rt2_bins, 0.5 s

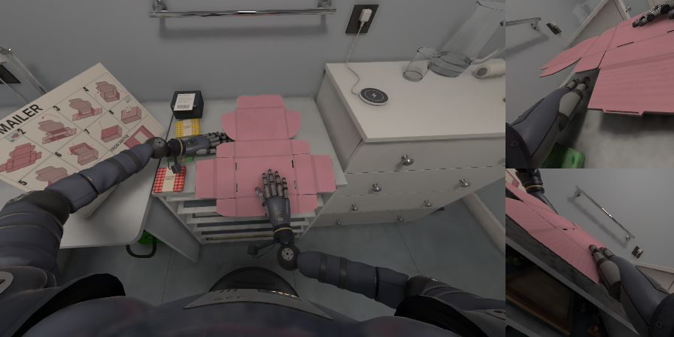R 436 -37 718, 74 14 -66, 65 15 75, 30, tips 57 104 74, 27 144 96, 4 153 103, -18 144 98, -40 123 86. L 600 200 744, 23 -29 -93, -53 76 -37, 30, tips 55 -104 75, 27 -144 97, 4 -153 102, -18 -145 98, -39 -121 88. Base. Camera 121 4 1355, 57 3 -82, 6 -100 0

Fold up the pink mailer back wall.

0 128 128 128 128 128 128 180 128 128 128 128 128 128 128 128 128 128 128 128 128 127 129 153 81 124 116 120 128 176 128 128 128 128 128 128 128 128 128 128 128 128 128 128 128 128 128 128
